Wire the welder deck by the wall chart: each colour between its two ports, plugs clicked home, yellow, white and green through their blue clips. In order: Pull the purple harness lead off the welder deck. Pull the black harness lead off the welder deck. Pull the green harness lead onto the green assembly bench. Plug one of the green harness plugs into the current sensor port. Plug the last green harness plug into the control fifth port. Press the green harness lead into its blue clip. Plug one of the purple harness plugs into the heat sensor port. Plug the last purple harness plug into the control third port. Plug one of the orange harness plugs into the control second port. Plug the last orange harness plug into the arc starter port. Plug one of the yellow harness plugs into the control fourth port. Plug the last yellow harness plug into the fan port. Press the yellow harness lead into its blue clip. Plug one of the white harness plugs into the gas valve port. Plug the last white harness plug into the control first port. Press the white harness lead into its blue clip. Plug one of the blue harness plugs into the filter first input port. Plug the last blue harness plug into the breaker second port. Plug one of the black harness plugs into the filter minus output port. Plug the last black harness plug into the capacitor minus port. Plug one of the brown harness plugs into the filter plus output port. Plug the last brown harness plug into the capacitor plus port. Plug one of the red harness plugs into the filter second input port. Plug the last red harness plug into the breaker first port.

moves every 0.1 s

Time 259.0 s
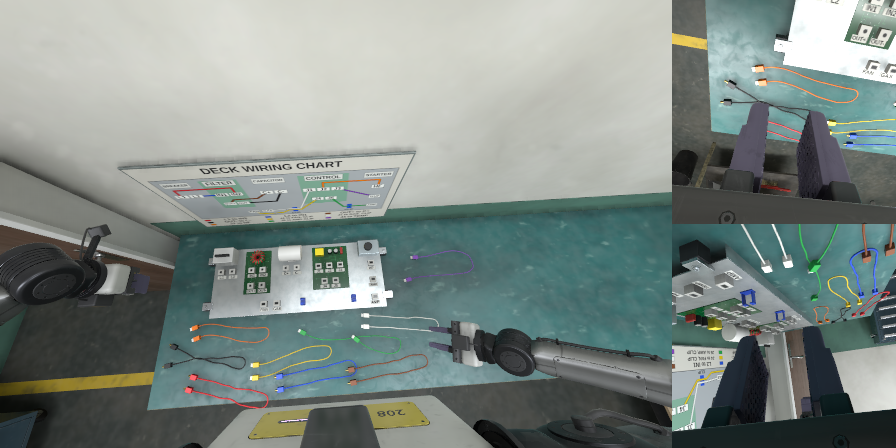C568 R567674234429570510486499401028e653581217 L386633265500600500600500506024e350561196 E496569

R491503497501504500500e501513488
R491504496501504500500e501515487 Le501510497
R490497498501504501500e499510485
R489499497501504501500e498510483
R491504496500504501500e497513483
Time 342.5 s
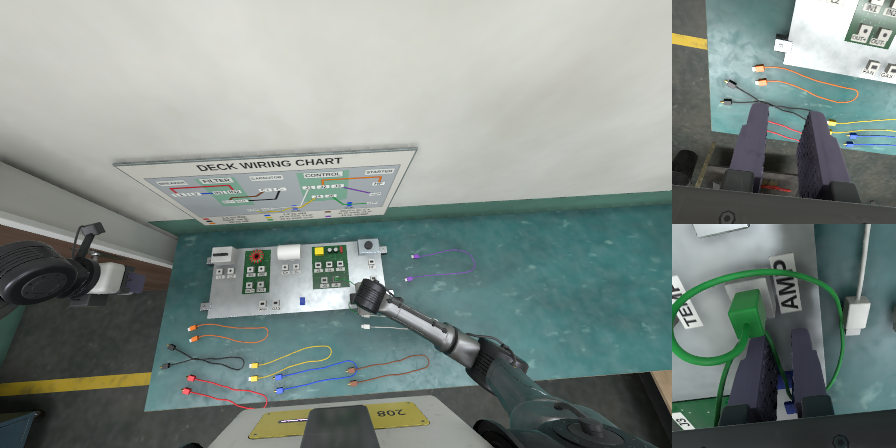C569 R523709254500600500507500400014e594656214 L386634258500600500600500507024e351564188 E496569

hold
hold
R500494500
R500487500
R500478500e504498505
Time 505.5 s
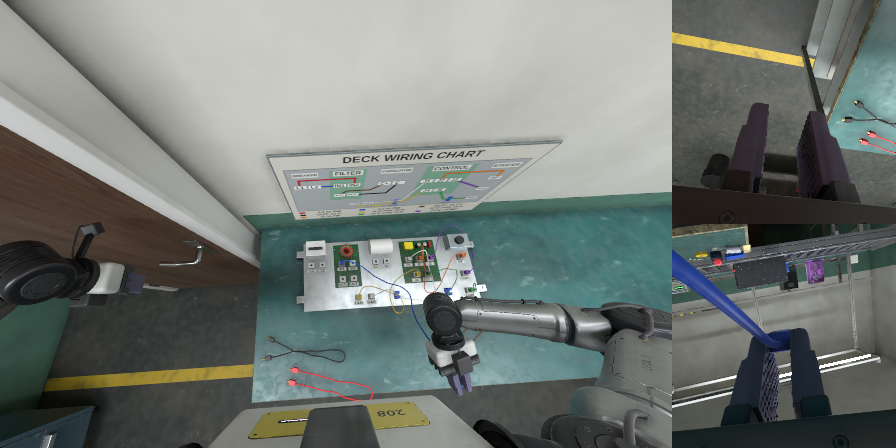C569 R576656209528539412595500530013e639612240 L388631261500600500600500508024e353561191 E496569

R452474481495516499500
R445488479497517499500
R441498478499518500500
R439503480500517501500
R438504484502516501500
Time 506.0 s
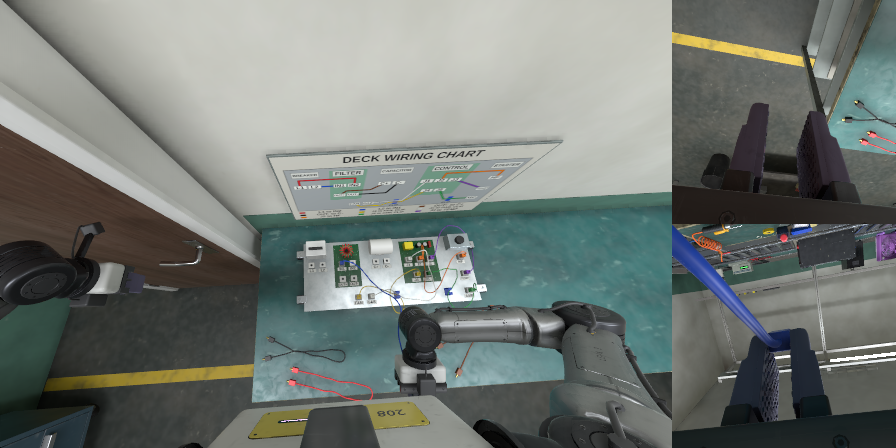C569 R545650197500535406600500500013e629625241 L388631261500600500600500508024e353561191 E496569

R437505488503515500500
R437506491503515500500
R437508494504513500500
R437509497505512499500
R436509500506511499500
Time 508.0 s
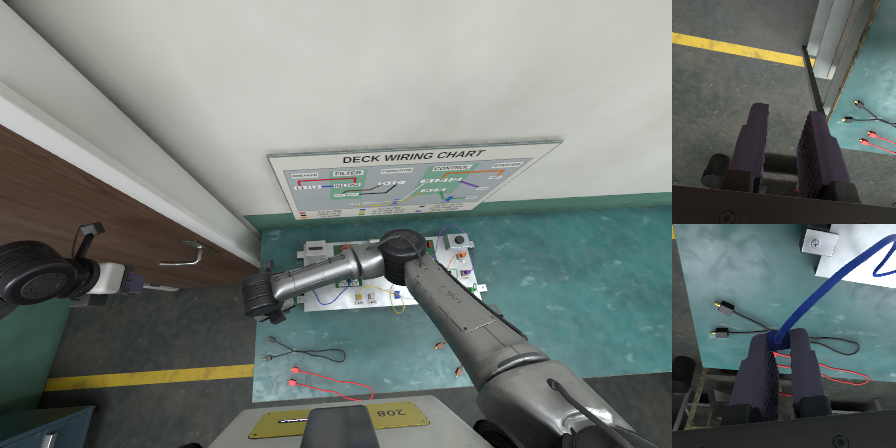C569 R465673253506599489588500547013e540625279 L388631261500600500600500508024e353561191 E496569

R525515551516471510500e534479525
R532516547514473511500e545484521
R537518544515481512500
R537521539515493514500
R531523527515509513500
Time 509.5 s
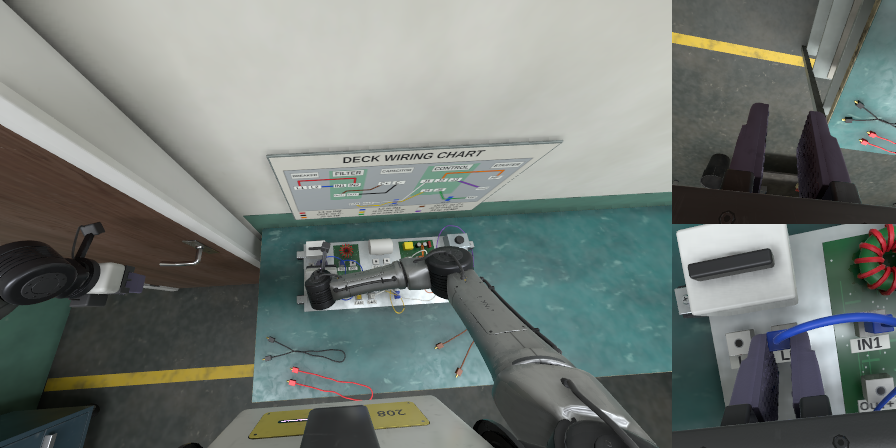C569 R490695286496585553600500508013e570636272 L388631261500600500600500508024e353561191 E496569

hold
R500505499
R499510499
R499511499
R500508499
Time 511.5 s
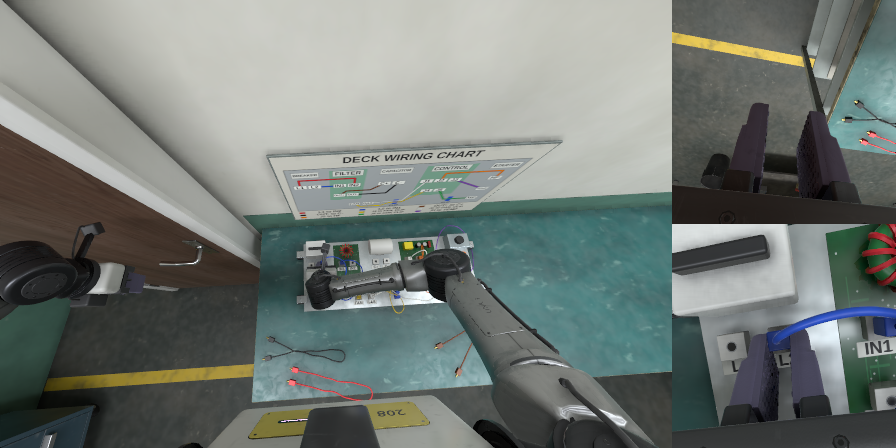C569 R490700286496585553600500508013e569637271 L388631261500600500600500508024e353561191 E496569

R500506500
hold
hold
hold
R500508500503500500500
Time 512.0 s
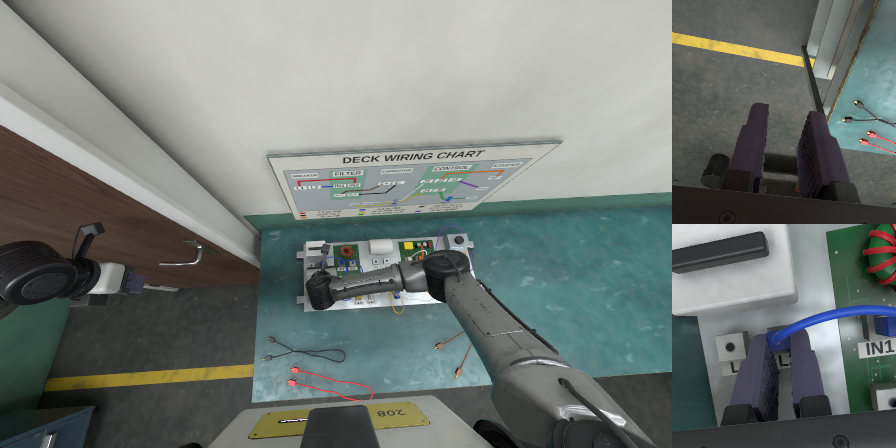C569 R490701286496584554600500508013e569637270 L388631261500600500600500508024e353561191 E496569

R500512500506500500500
R500512500505500500500
hold
R500503501
R500499501
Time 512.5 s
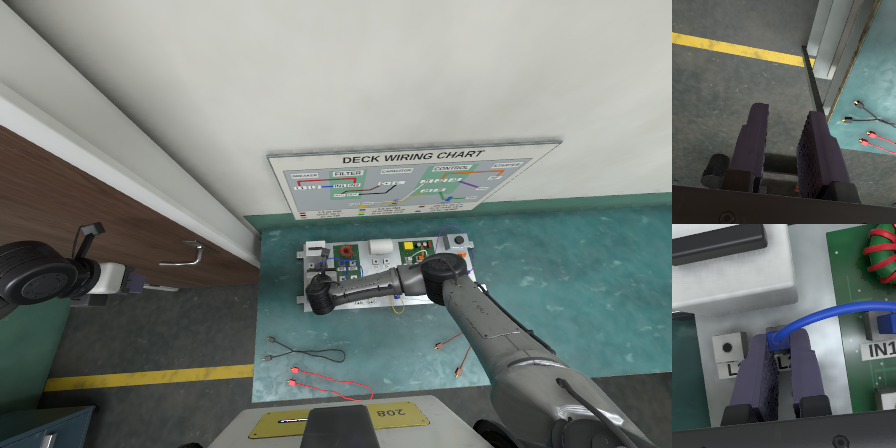C569 R490702286496580559600500508013e568639269 L388631261500600500600500508024e353561191 E496569

R500498501
hold
hold
R500498500500500500515
hold
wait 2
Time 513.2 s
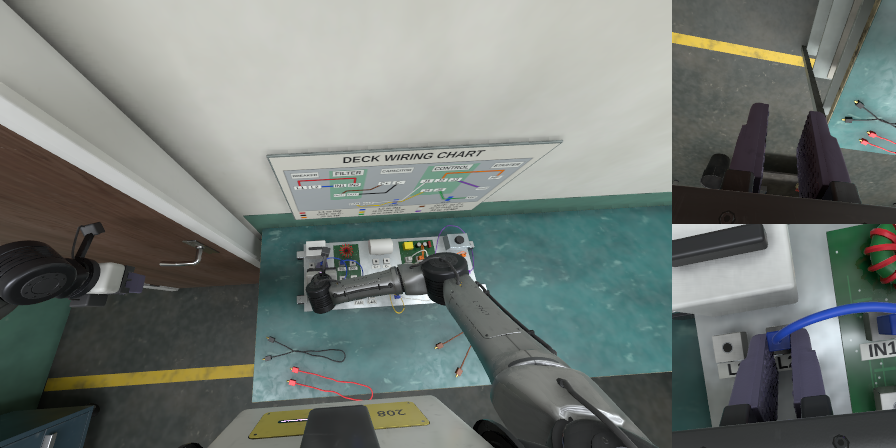C569 R490702286496581558600500508018e569638269 L388631261500600500600500508024e353561191 E496569

R500500500
hold
R500497497
R500490493
R500482488499502500500e502498503
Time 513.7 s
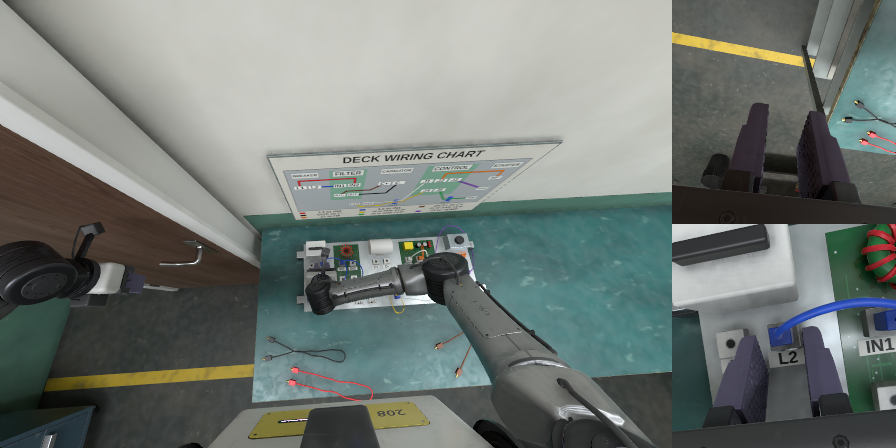C569 R490700285496581558600500508028e569638269 L388631261500600500600500508024e353561191 E496569

R500474483497504500500e500498503
R497466480494508500500e496499501
R494461477490513500500e490502498
R489463476485518501500
R485470475480523503500
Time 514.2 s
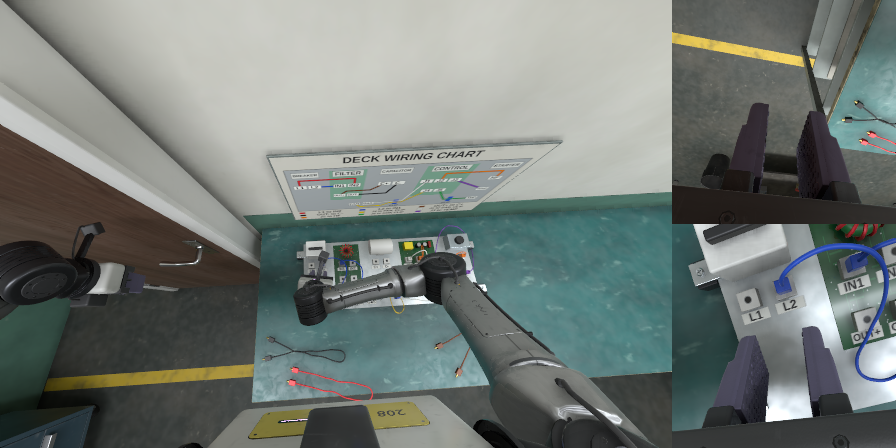C569 R488683274504589546599500490028e566639269 L388631261500600500600500508024e353561191 E496569

R483480474478526505500
R483488474478527507500
R483493475480527509500e485517473
R483496476481527511500e489516471
R483498476482527513500e494517467
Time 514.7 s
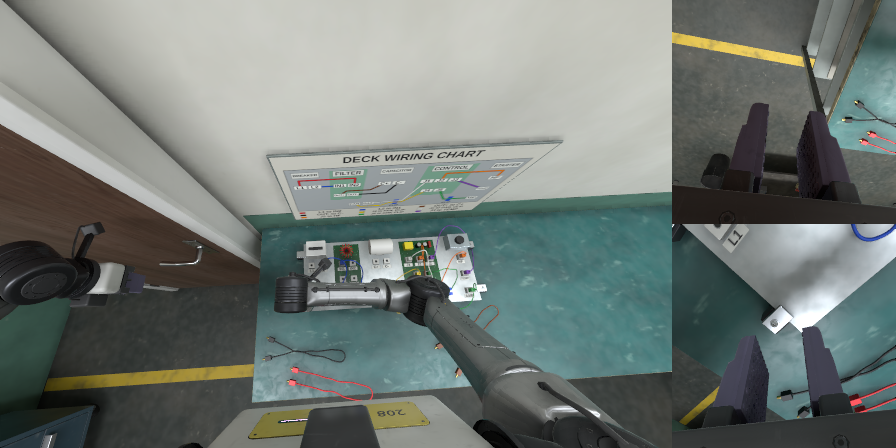C569 R479676261504600507584501445028e557648255 L388631261500600500600500508024e353561191 E496569

R484499474483527515500
R485500473484526516500
R485501473486526518500
R485502471488527519500
R486503470490527520500e515513446
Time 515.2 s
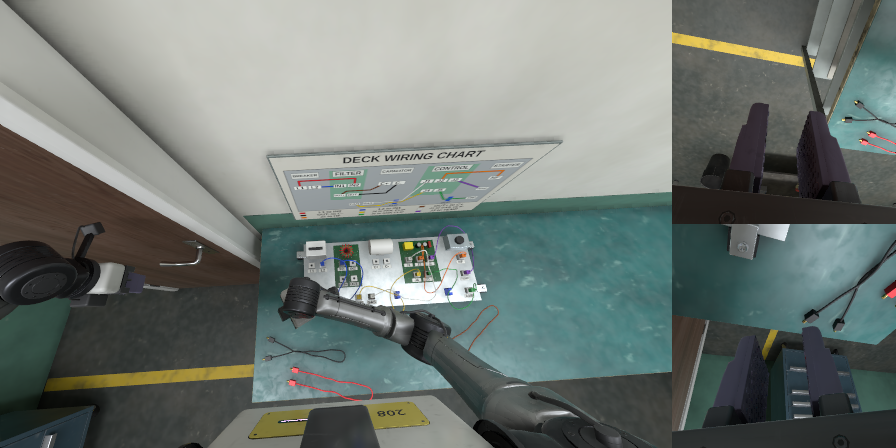C569 R472676249475596485552500415028e559657232 L388631261500600500600500508024e353561191 E496569

R486503468492526521500e519510442
R487504466494527522500e521506435
R486508465497527523500e520501426
R485513466499527523500e511492410
R485521472501526522500e499483404
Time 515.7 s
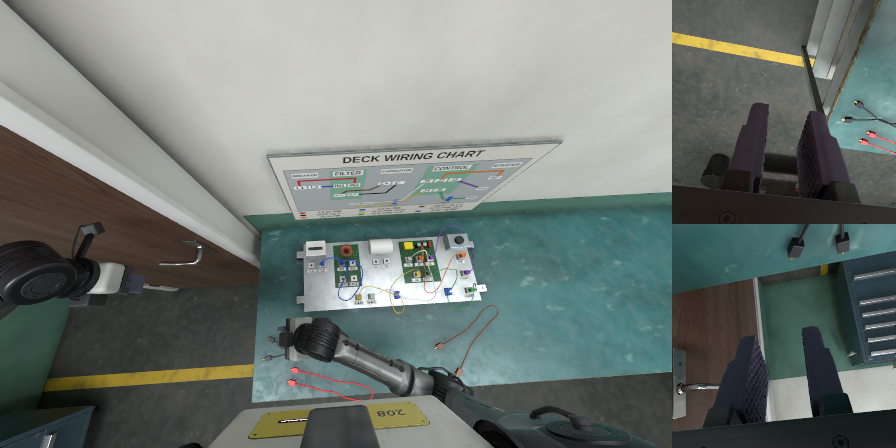C569 R464679230433574499501500400028e568658196 L388631261500600500600500508024e353561191 E496569

R484530478503524520500e493479420
R486534487504520517500e488481445
R489532494504515512500e487488469
R493523498503509507500e490495487
Re495499496
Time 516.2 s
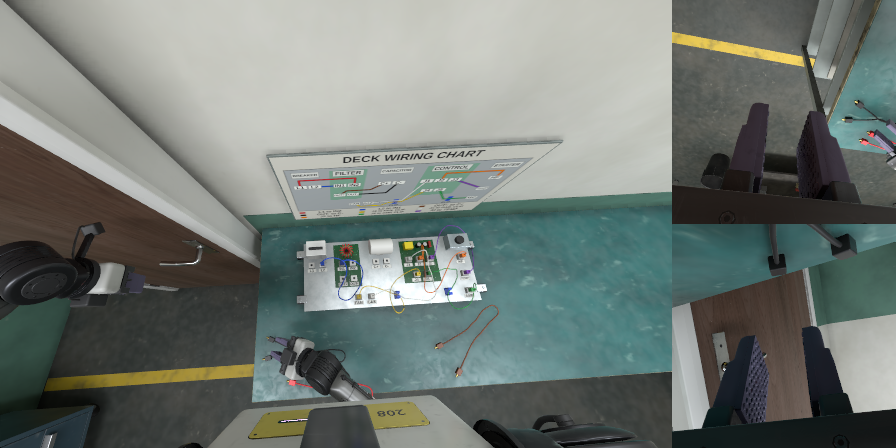C569 R458694223419554525470499405028e563651171 L388631261500600500600500508024e353561191 E496569

R499502501
hold
hold
R491505502500502500500
R483511505500504500500
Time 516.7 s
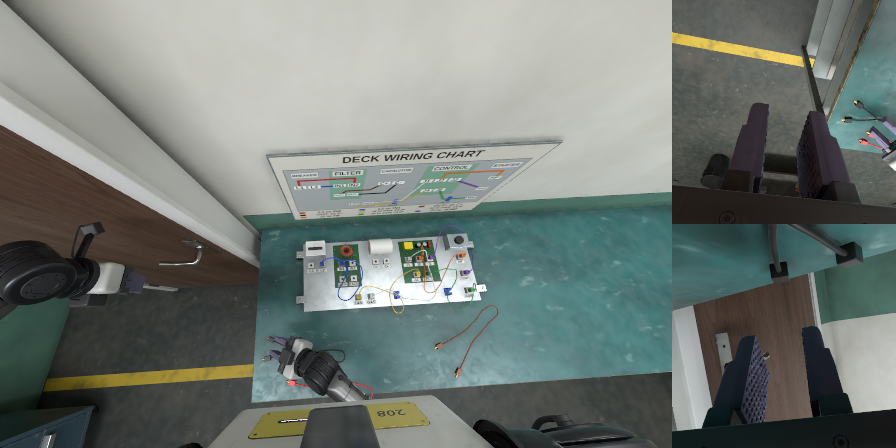C569 R456696224420553527468500405028e561651170 L388631261500600500600500508024e353561191 E496569

R478518506500505500500
R479522507500505500500
R484523505500505500500
R490520503500504500500
R496515501
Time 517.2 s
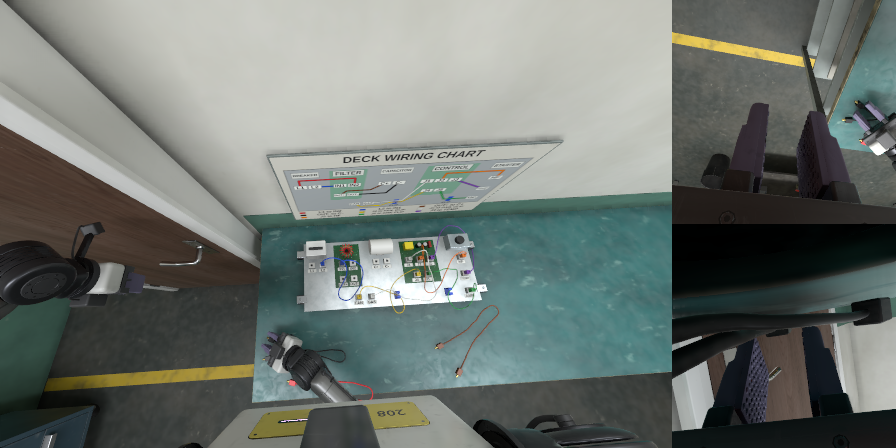C569 R447706226422553533461500408028e548650172 L388631261500600500600500508024e353561191 E496569

R499511501500501500500
R500506501
hold
hold
R500502500500500499472
hold
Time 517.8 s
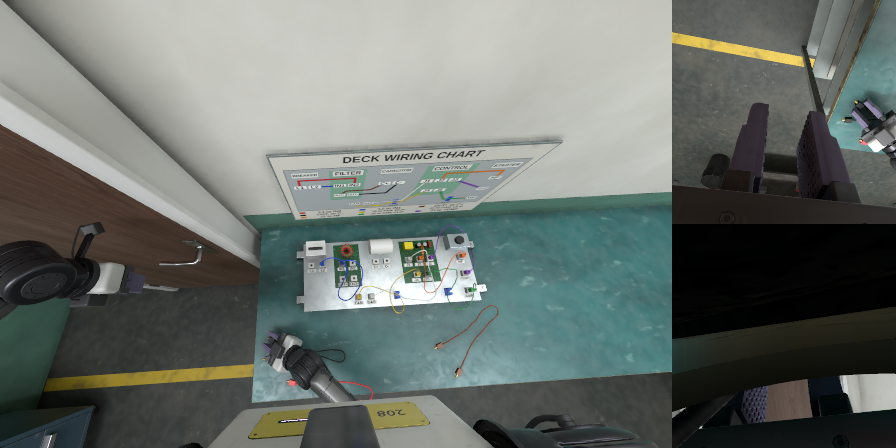C569 R447708227422553534460500408028e547650173 L388631261500600500600500508024e353561191 E496569

hold
hold
R500502500500500500500
hold
hold
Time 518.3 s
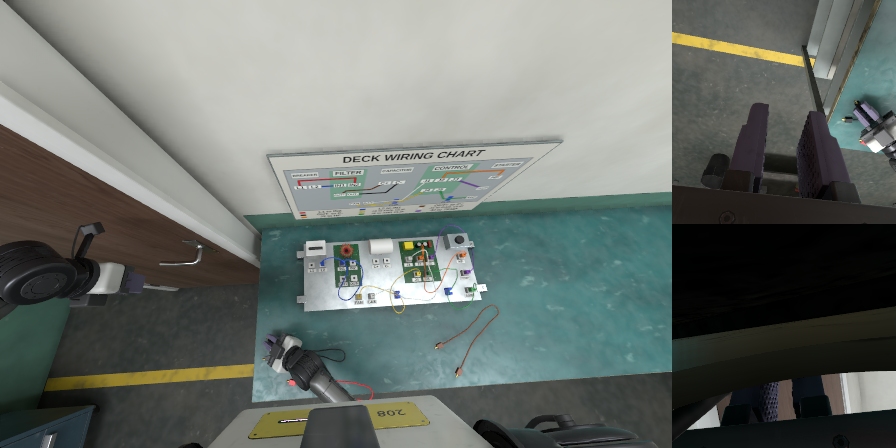C569 R447708226422553534460500408013e547650173 L388631261500600500600500508024e353561191 E496569

hold
hold
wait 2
Re504503507
hold
R500500502500499499500e504503506
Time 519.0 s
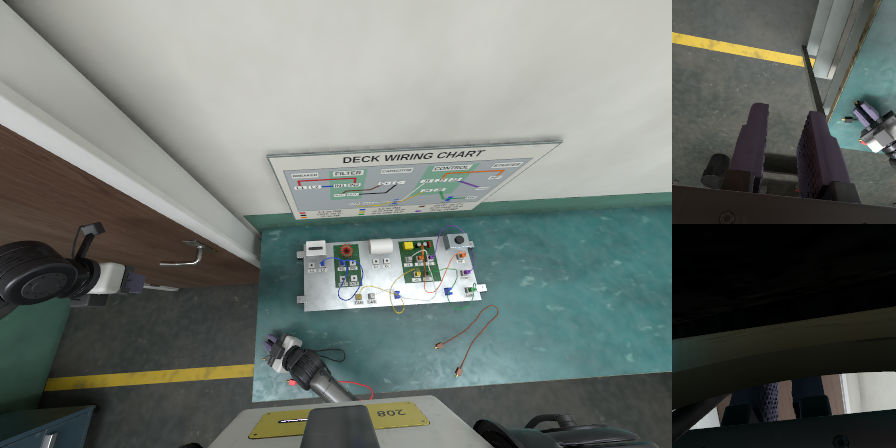C569 R447708226422553534460500408013e548651174 L388631261500600500600500508024e353561191 E496569

R500493503499499497500e499499498
R499483504498496495500e495496493
R497472504497491493500e497498497
R498465505497484491500e504506512
R502462508498475490500e511514533
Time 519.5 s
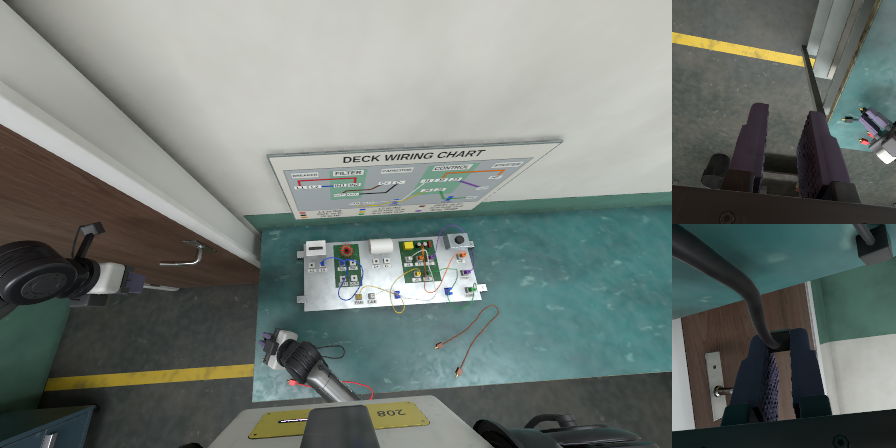C569 R446696228425563519476500403013e548651175 L388631261500600500600500508024e353561191 E496569

R505463508498469490500e512518550
R506466507499466490500e509517559
R507470506500466491500e503513562
R508474506501465492500
R509478506502465492500
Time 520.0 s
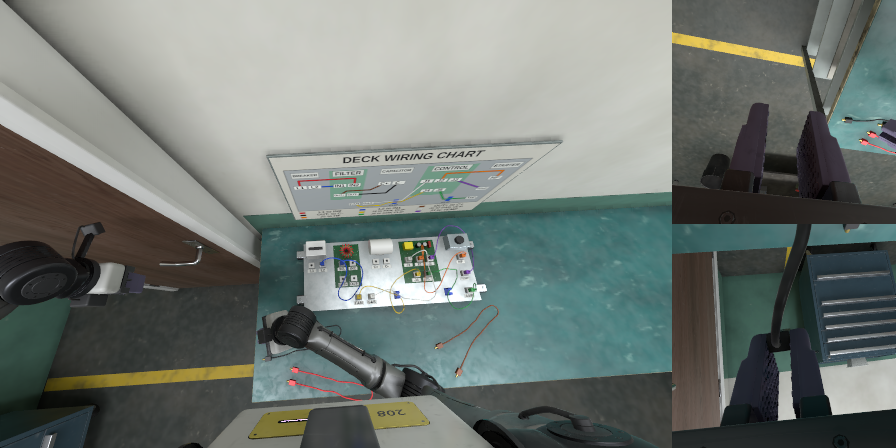C569 R450681232435574481528501404013e551658202 L388631261500600500600500508024e353561191 E496569

R510480506503465493500
R511483505503465494500e494496560
R513486505503465495500e495492558
R514489505504465495500e493490550
R514490504504465496500
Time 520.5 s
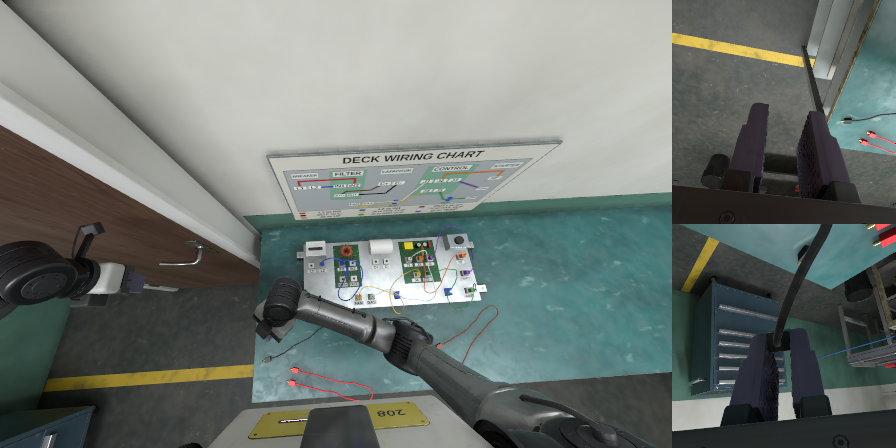C569 R455673234464581455579501439013e547656230 L388631261500600500600500508024e353561190 E496569

R514492504505465497500e492486544
R515492505505465498500e496480554
R516494504505465498500e499473561
R517495504505465498500e498467562
R517496504505466499500e496463558
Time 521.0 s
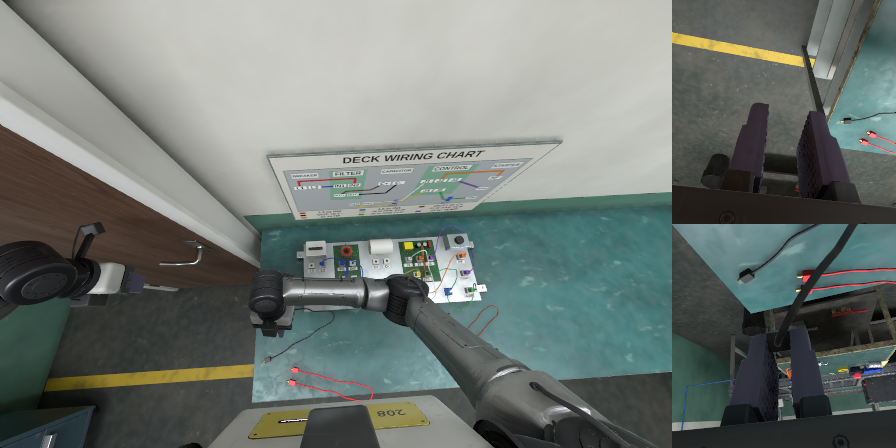C569 R464669236501588452600500503013e544645257 L388631261500600500600500508024e353561191 E496569

R518497505504466500500e494463550
R518498506504466501500e493463543
R520499506505466502500e494468533
R521499508506466503500e497470528
R524500510506466504500e500469527
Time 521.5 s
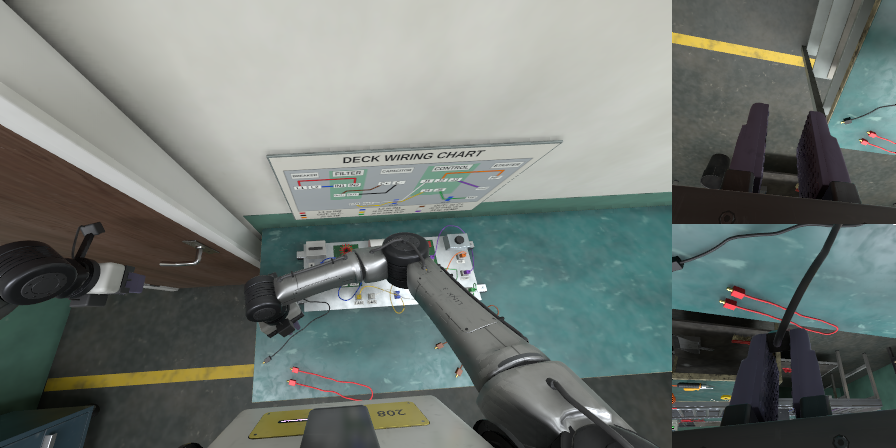C569 R474668240523592468580501560013e542627277 L388631261500600500600500508024e353561191 E496569

R527501514507467506500e508472525
R532503519509468509500e522478522
R538507525510472512500e538482520
R542511533510482515500
R543515538510493517500e573495506
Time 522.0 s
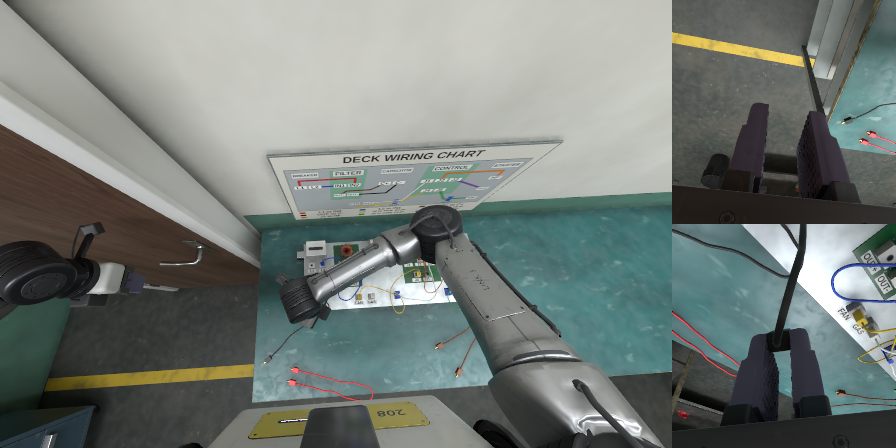C569 R490671251515599492546500589013e557616289 L388631261500600500600500508024e353561191 E496569

R542518539511503519500
R540521535512512519500
R536522531513520519500
R531523524514525517500
R524522515514528514500
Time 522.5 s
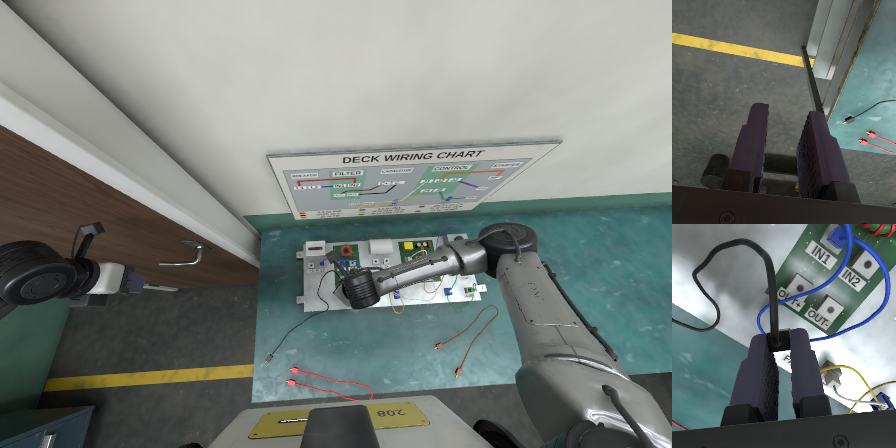C569 R511682269482597518569499572013e594618281 L388631261500600500600500508024e353561190 E496569

R517521508513530511500
R513520505512532509500
R511520504512532507500e505528468
R509519505511531505500e497526473
R506517506510528503500e491523478
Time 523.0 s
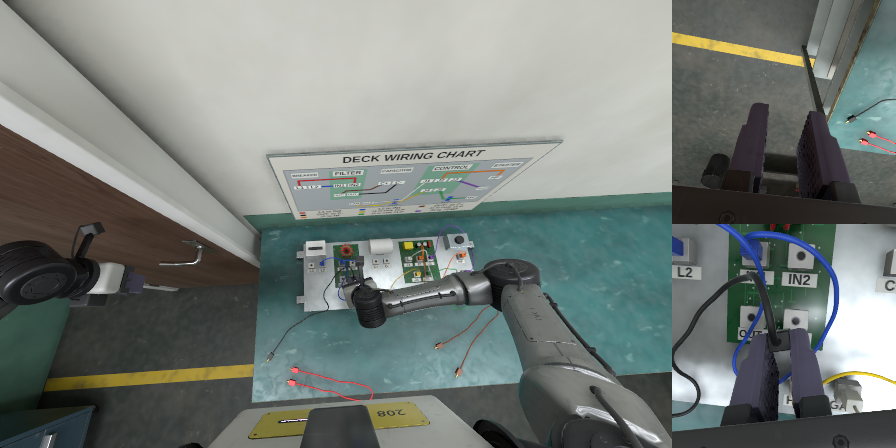C569 R517692272487588546597500526013e602631264 L388631261500600500600500508024e353561191 E496569

R504514507507522502500
R502510506505516501500
R501505503502508500500
hold
hold
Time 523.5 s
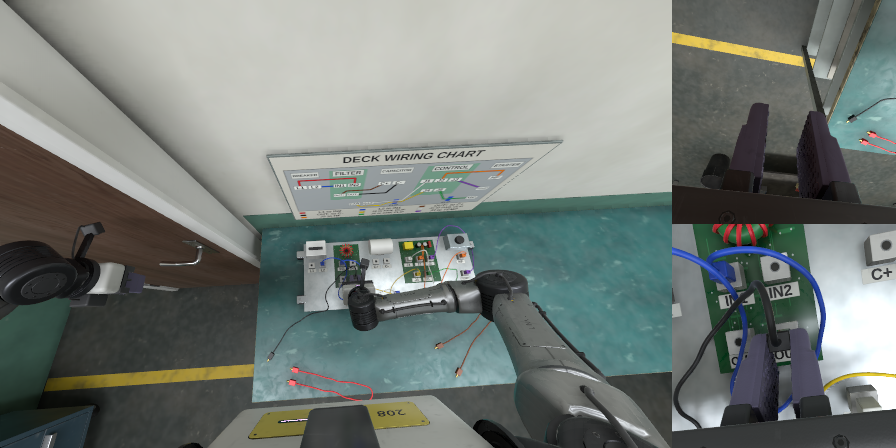C569 R518696274496585553600500507013e599637259 L388631261500600500600500508024e353561191 E496569

R500505500
R500510500
R500511500
R500508500
R500506500
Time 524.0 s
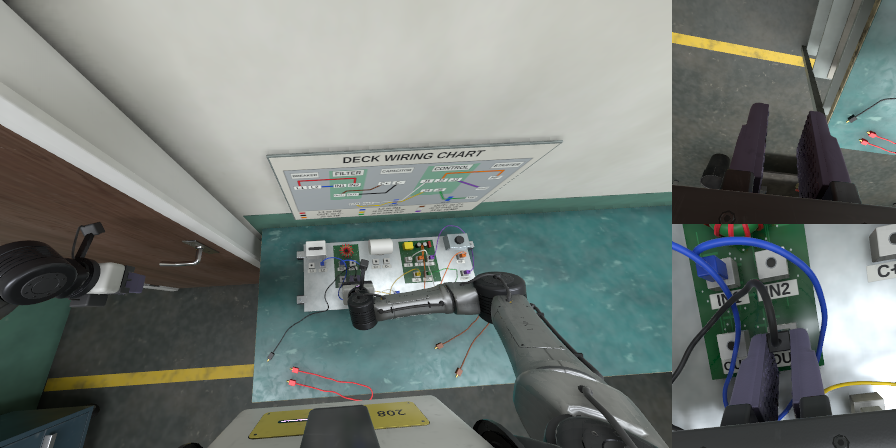C569 R518699274496585553600500508013e598638258 L388631261500600500600500508024e353561191 E496569

R499505499
R500506501
R500506500
hold
hold
hold
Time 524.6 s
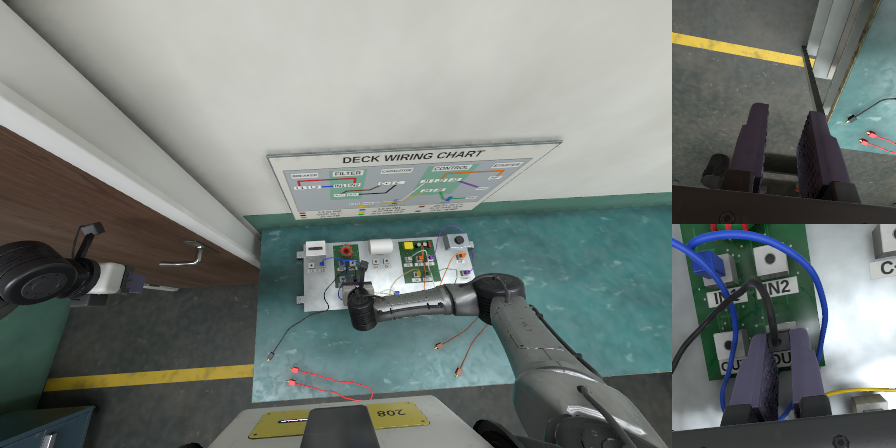C569 R518701274496584553600500508013e598639257 L388631261500600500600500508024e353561191 E496569

R500508500
R500512500e497501501
R500512500
hold
R500504500
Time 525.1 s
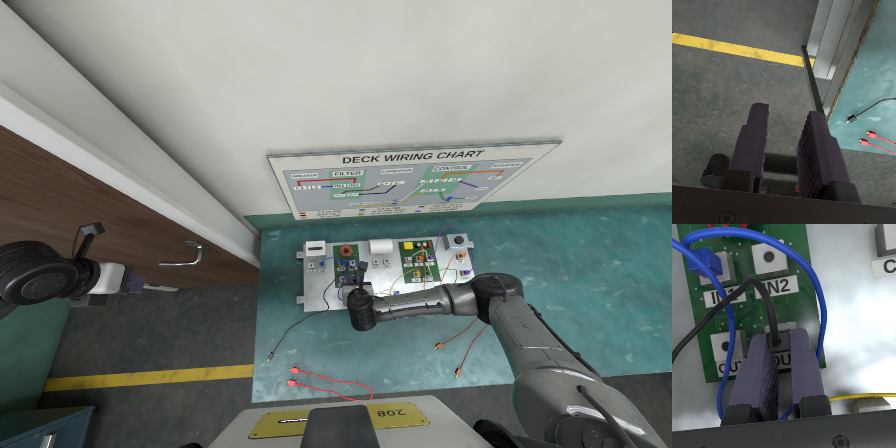C569 R518702274496584554600500508013e597639258 L388631261500600500600500508024e353561191 E496569

R500500500
R500499500
hold
hold
R500499500500500500515
hold
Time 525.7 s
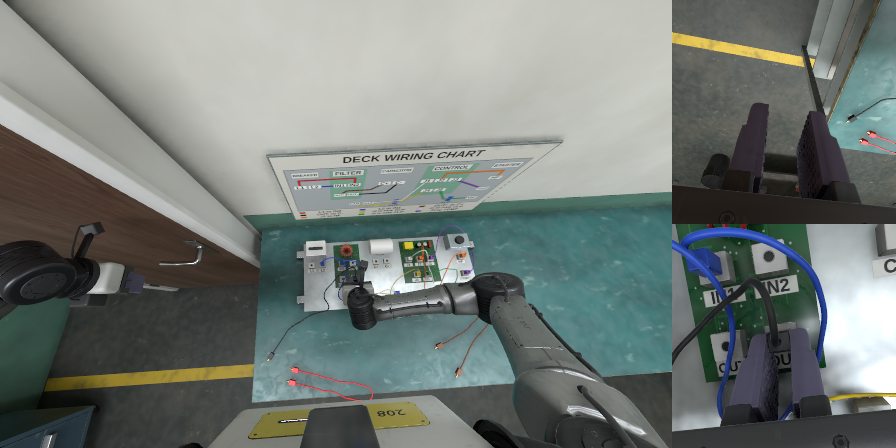C569 R518702274496585553600500508013e598639258 L388631261500600500600500508024e353561191 E496569

hold
hold
hold
hold
R500499499
R500494496
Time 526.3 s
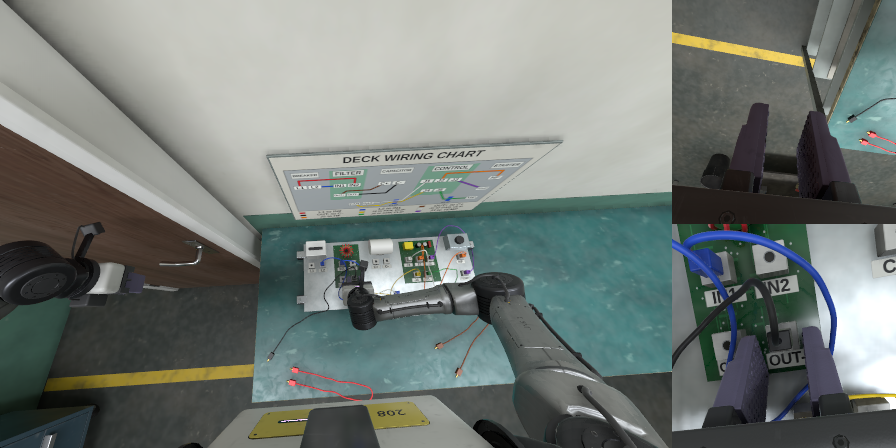C569 R518701274496585553600500508028e598639258 L388631261500600500600500508024e353561191 E496569

R500487492
R499478488498501500500
R497471484496502500500e501497503
R494464482493503500500e496498506
R489461482489505499500e489501506
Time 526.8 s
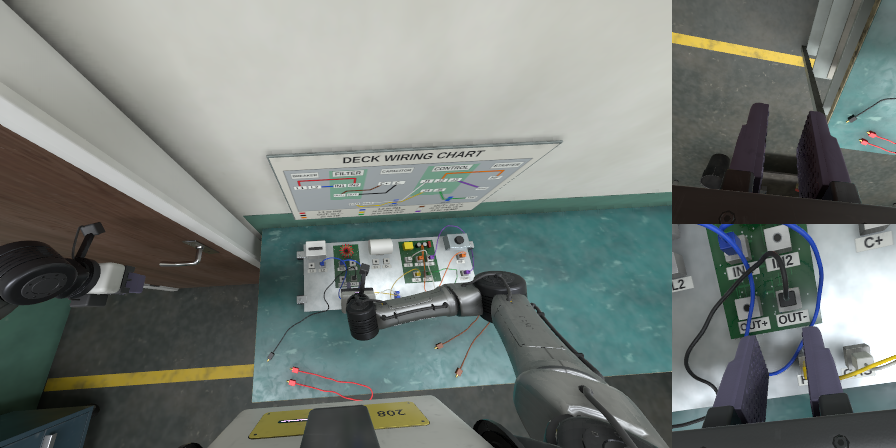C569 R517687266498589546600501504028e598638259 L388631261500600500600500508024e353561191 E496569

R478464478482508500500e476508504
R467471474475511501500e463514501
R459482471471513502500
R456490470470513503500
R455495470470513505500e459518484
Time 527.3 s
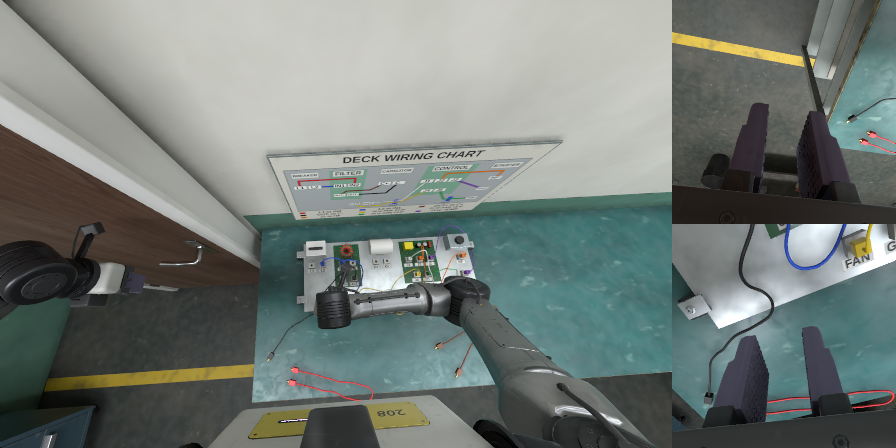C569 R501676254501600507599500486028e581645256 L388631261500600500600500508024e353561191 E496569

R454498470470513506500e464511492
R454500471471513508500e469509490
R453501471471513509500
R453503470472513511500
R453506470473513512500
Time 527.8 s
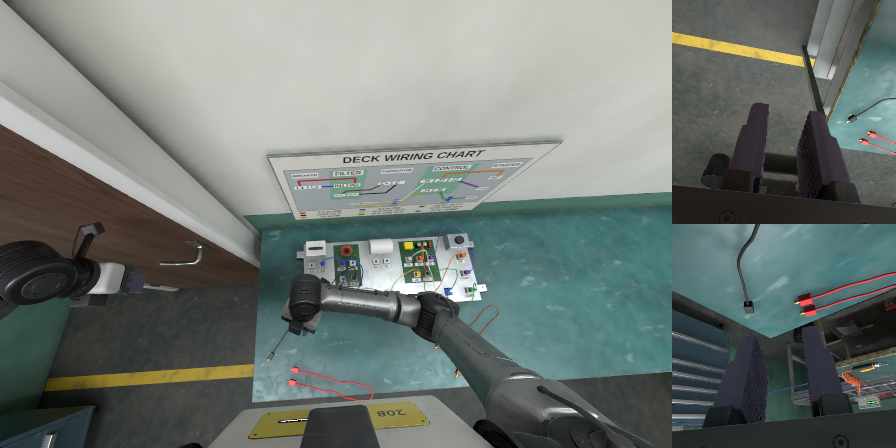C569 R475677236481586454592500461028e564652247 L388631261500600500600500508024e353561191 E496569

R454512471474513513500
R457519471476513514500
R465529475480512513500
R474536479484510511500
R484534486489507508500
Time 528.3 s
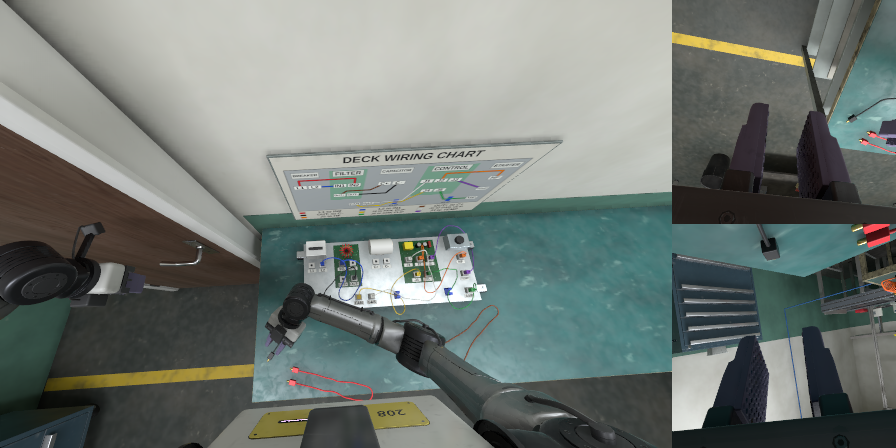C569 R457689223455557432583499444028e555657229 L388631261500600500600500508024e353561191 E496569

R491528491494504506500
R497517496498502503500
hold
hold
hold
R495506493500498500500
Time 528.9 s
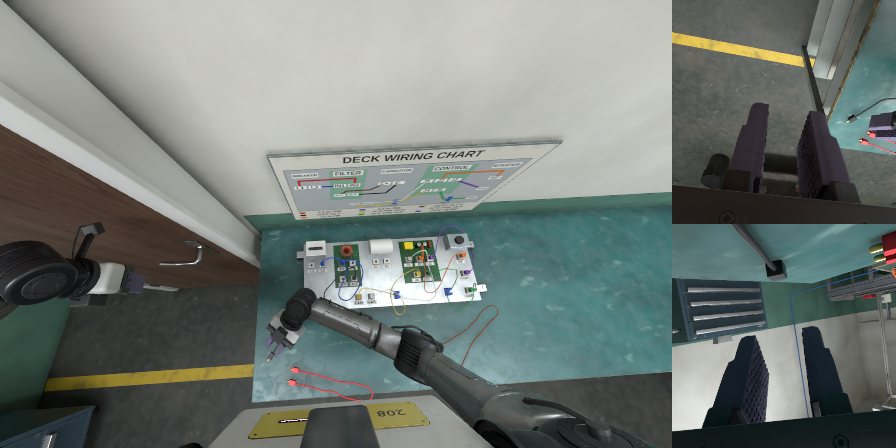C569 R455695222451553431581500442028e553658225 L388631261500600500600500508024e353561191 E496569

R490511486500497500500
R486518482500496500500
R487522482500495500500
R490523486500496500500
R494520491500497500500
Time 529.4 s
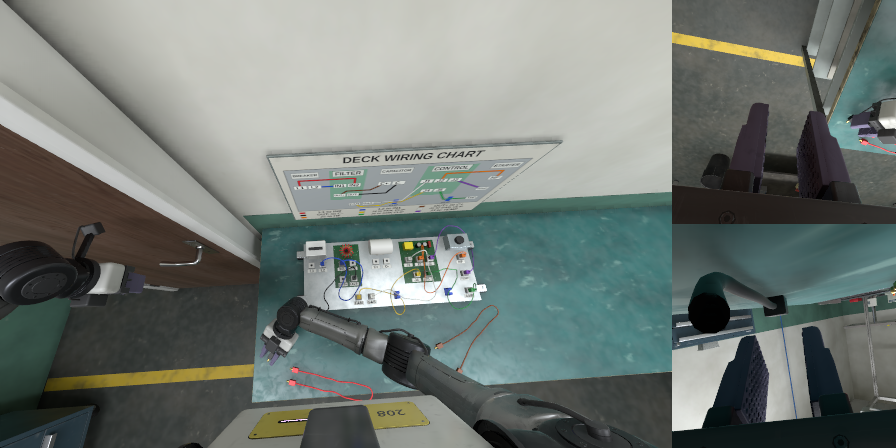C569 R449704214455553428585500448028e545657223 L388631261500600500600500508024e353561191 E496569

R498516496
R500511500
R500506501
hold
hold
R500503500501500499472
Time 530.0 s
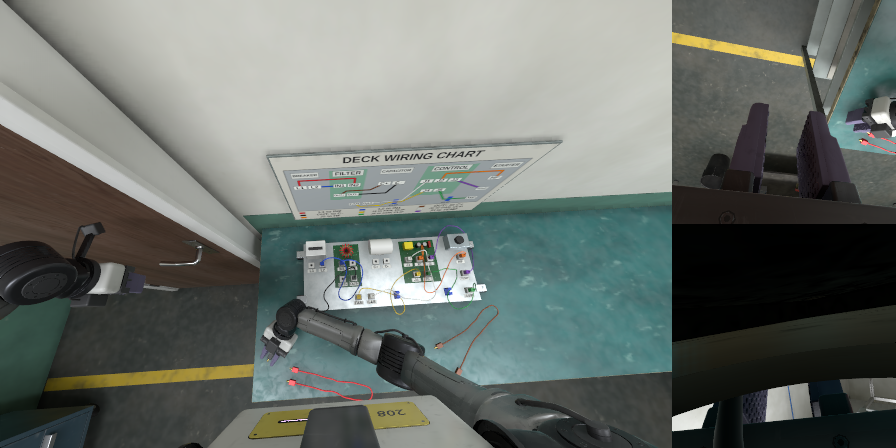C569 R449708213456552427586500449028e542656222 L388631261500600500600500508024e353561191 E496569

hold
hold
hold
hold
hold
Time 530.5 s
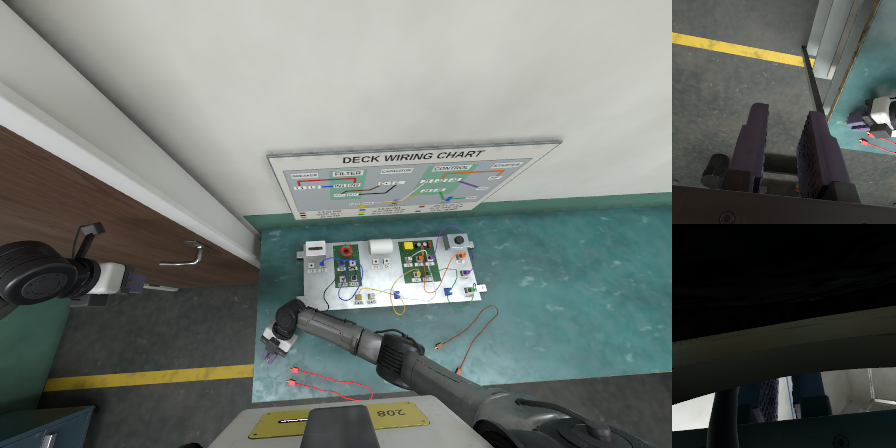C569 R449708213457553427586500449013e542656222 L388631261500600500600500508024e353561191 E496569

hold
hold
R500495499502499499500
R500487498504498498500
R501475498506496497500e507500508
R503467500507493496500
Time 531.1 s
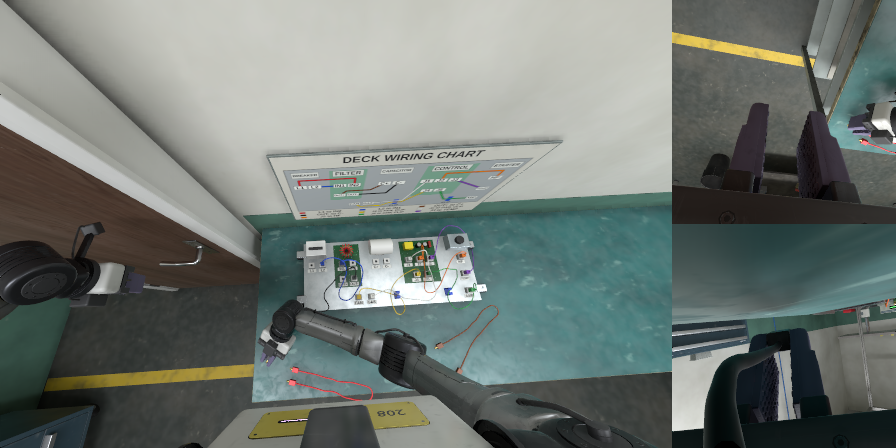C569 R449703212460558429587500451013e544656224 L388631261500600500600500508024e353561191 E496569

R505460503509488495500
R508456505510483495500
R512454508511477496500
R516454511511473497500
R521457515512470498500e487483542
